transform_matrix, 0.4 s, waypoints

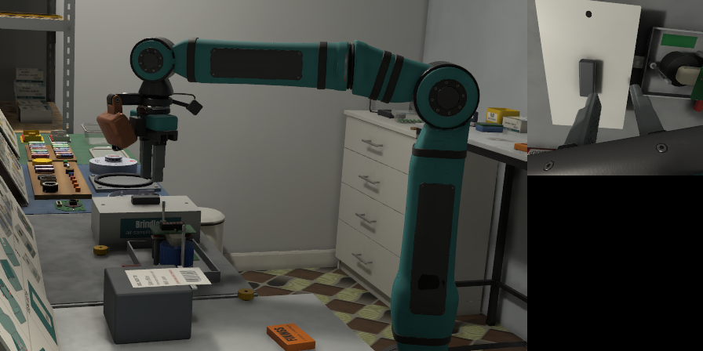R 576 -148 139, 0 1 -100, -42 91 1, 36. Base. Camera 708 1406 465, -22 -95 -20, -98 21 6
matrix: -0.909 -0.418 0.001 0.576 -0.418 0.909 0.007 -0.148 -0.004 0.006 -1.000 0.139; gripper: 0.036
base: 0.000 0.000 0.000

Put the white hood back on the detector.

matrix: -0.993 -0.117 0.003 0.583 -0.117 0.993 -0.002 -0.187 -0.003 -0.002 -1.000 0.132
